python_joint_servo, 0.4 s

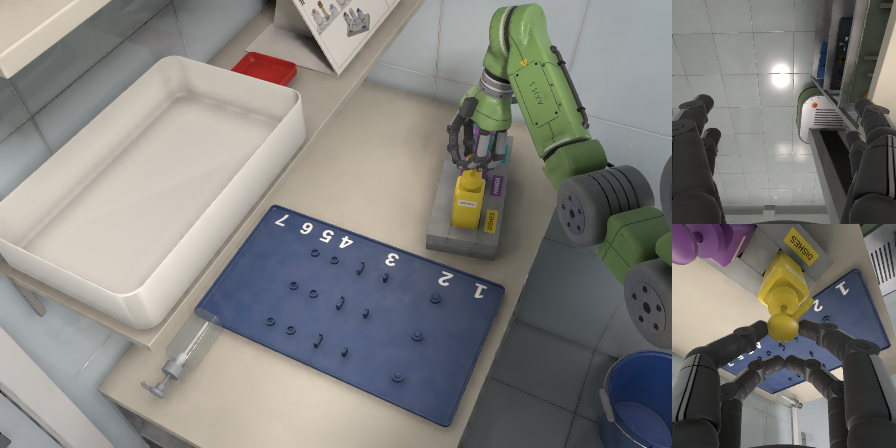R joints 45 -3 71 44 133 152 -67, 442 -469 1064, 15 21 -97, -82 57 0, 24, tips 19 -21 146, 18 20 146, -18 7 142, -18 -7 142. L joints 23 -17 84 43 55 -141 122, 468 359 1043, 0 0 -100, 0 -100 0, 126, tips 18 74 147, 18 -74 147, -18 -74 147, -18 74 147. Torso joints 835. Base. Camera 189 321 1873, 37 -52 -77, -86 -51 -7
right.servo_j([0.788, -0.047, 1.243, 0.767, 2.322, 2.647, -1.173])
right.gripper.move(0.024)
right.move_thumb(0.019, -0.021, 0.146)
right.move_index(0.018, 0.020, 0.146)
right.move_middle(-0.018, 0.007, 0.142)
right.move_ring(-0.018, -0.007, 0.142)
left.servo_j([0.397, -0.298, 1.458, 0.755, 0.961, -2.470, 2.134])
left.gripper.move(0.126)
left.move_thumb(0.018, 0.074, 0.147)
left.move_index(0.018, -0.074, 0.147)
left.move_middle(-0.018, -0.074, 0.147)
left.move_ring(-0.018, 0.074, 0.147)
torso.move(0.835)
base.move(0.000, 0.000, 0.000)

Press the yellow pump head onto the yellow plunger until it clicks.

right.servo_j([0.787, -0.049, 1.251, 0.753, 2.318, 2.648, -1.199])
right.gripper.move(0.023)
right.move_index(0.018, 0.020, 0.147)
right.move_middle(-0.018, 0.008, 0.143)
